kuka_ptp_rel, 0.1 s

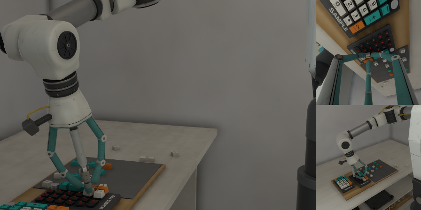R joints 81 9 -105 78 -97 90 -47, 458 11 58, -9 -30 -95, 48 -85 22, 20, tips 0 -16 199, 14 8 199, -15 9 199. Torso joints 396. Base. Camera 138 891 399, 20 -96 -20, -98 -20 1

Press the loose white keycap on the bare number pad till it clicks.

PTP_REL {A1 -0.47, A2 3.96, A3 1.04, A4 4.31, A5 -1.57, A6 -3.97, A7 2.83}
GRIP(9.9)
SET_index({index_x -1.2, index_y -0.7, index_z 0.0})
SET_middle({middle_x -1.0, middle_y 0.6, middle_z 0.0})
